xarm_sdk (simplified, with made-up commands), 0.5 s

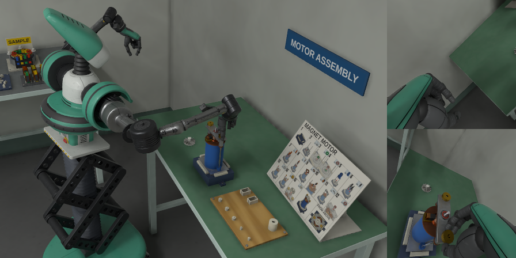R 377 -525 234, -1 0 -100, 65 76 -1, 22, tips 14 25 125, 24 62 126, 6 62 126, -10 40 66, -21 39 60. L 411 183 338, -1 0 -100, -91 42 1, 8, tips 15 -31 124, 15 -63 126, 7 -44 74, -10 -40 66, -22 -39 59. Base. Camera -631 -1512 1161, 55 64 -54, 77 -64 3
right.set_servo_cartesian([377.4, -524.5, 234.0, -179.5, -0.2, 139.4])
right.set_gripper_position(195)
right.move_thumb(13.8, 25.3, 124.8)
right.move_index(23.7, 62.3, 125.7)
right.move_middle(6.5, 62.5, 125.6)
right.move_ring(-9.6, 40.2, 65.6)
right.move_little(-21.3, 38.7, 60.0)
left.set_servo_cartesian([410.9, 182.9, 338.1, 179.5, -0.1, -114.5])
left.set_gripper_position(67)
left.move_thumb(15.4, -31.0, 124.1)
left.move_index(15.3, -63.3, 125.5)
left.move_middle(6.7, -43.9, 74.3)
left.move_ring(-9.7, -40.3, 66.2)
left.move_little(-21.6, -39.2, 59.3)
base.move(0.0, 0.0, 0.0)

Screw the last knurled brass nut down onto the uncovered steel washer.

right.set_servo_cartesian([374.6, -524.1, 232.2, -179.2, 0.1, 81.6])
right.set_gripper_position(27)
right.move_thumb(16.2, 42.8, 120.2)
right.move_index(22.5, 53.0, 123.0)
right.move_middle(5.7, 53.1, 122.1)
right.move_ring(-9.6, 40.2, 62.6)
right.move_little(-20.3, 38.7, 57.4)
left.set_servo_cartesian([410.3, 183.1, 338.3, 179.5, -0.1, -114.5])
left.set_gripper_position(65)
left.move_thumb(15.4, -31.3, 124.2)
left.move_index(14.8, -62.4, 125.0)
left.move_ring(-9.6, -40.3, 66.1)
left.move_little(-21.2, -38.9, 58.7)
